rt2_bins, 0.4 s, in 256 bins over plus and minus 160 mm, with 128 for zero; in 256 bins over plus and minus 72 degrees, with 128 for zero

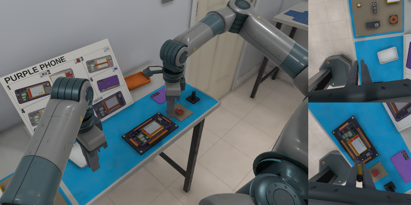R 496 41 931, 0 0 -100, 71 -70 0, 14. L 476 391 976, 0 0 -100, 100 0 0, 9. Base. Camera 83 537 1545, 53 -53 -66, -70 -71 0

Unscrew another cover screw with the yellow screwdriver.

0 128 128 137 127 128 98 255 128 128 128 128 128 128 236 128 128 128
